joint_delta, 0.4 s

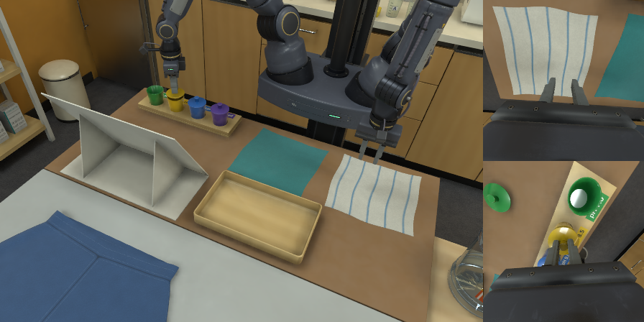R joints 28 23 -34 114 4 29 -1, 254 -498 111, 0 1 -100, -86 -50 0, 17. L joints -24 30 -27 137 -25 16 25, 300 197 112, 0 0 -100, 1 -100 0, 32. Torso joints 586. Base. Camera 1170 180 822, -66 -30 -69, -43 90 3

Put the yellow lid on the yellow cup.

R519520515500515478487483 B500500500
